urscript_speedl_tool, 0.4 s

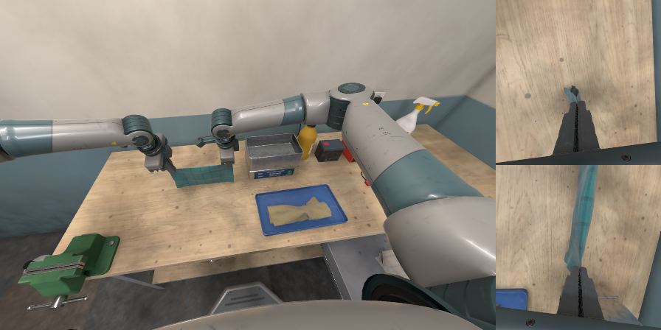R -83 535 483, -4 97 25, -14 -26 96, 2. L -319 535 450, -3 97 26, -14 -26 96, 2. Base. Head -8 48. Camera 1581, 0 75 66, 100 0 0

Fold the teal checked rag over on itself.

speedl(in_tool([0.000, 0.000, 0.000, 0.00, 0.00, 0.00]), a=5) # right
rq_move(250) # right
speedl(in_tool([0.000, 0.000, 0.000, 0.00, 0.00, 0.00]), a=5) # left
rq_move(251) # left
set_base([0.000, 0.000, 0.000])
set_head([0.00, 0.00])
